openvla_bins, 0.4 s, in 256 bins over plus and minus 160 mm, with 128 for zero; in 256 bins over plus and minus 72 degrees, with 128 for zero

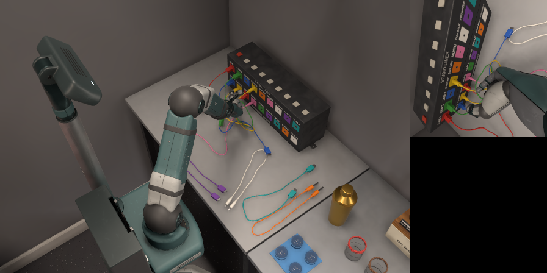R 123 -161 1810, 4 -66 75, 47 68 57, 21, tips 15 21 124, 15 72 125, 6 43 74. Base. Camera 1497, -6 -62 -78

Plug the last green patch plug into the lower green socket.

107 130 114 104 135 61 58 128 128 128 128 128 128 128 128 128 128 128 128
